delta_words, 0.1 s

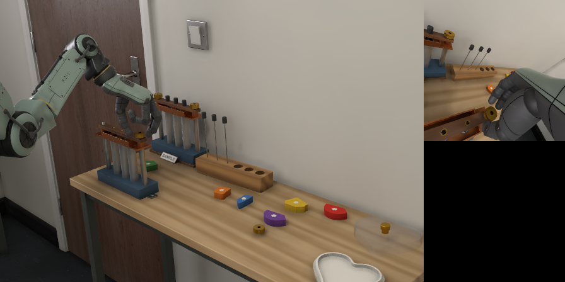R -229 554 1545, 0 100 0, 100 0 -6, 36, tips 20 28 149, 31 83 150, 8 83 150, -14 48 80. Base. Camera 749, -2 36 93, 100 5 0

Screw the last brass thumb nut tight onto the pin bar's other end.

R right 2 up 17 near 2 tipaway 0 close 1t500500500i500500500m500502500r500500500 B500500500
